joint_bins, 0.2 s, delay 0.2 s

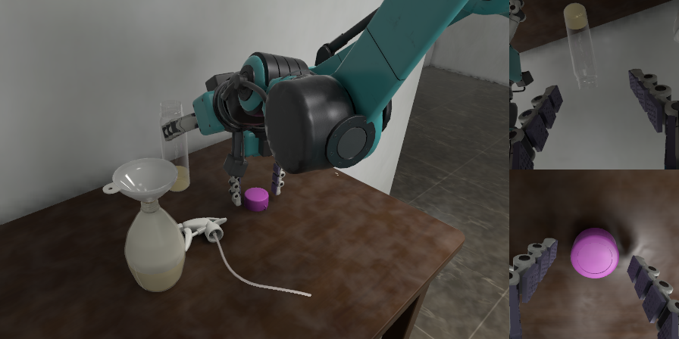R joints -3 65 131 0 90 -163, 699 -139 32, 0 1 -100, -24 -97 -1, 84. L joints -17 33 148 -13 34 16, 692 13 237, 83 -12 -54, 14 99 0, 80. Torso joints 163. Camera 182 336 524, 63 -57 -52, -65 -76 3

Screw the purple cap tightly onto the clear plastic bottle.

128 128 128 128 128 128 100 128 128 128 128 128 128 176 128
